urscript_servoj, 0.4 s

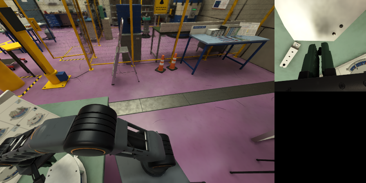R joints -66 32 87 -1 61 -143, 265 466 134, 1 0 -100, -49 87 0, 9. Torso joints 494. Base. Camera 13 130 674, 63 -32 -71, -45 -89 0
servoj([-1.1592, 0.5597, 1.5194, -0.0098, 1.0581, -2.4936])
rq_move(231)
set_torso([0.494])
set_base([0.000, 0.000, 0.0000])

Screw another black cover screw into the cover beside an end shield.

servoj([-1.2493, 0.5742, 1.5190, -0.0008, 1.0419, -2.9428])
rq_move(255)
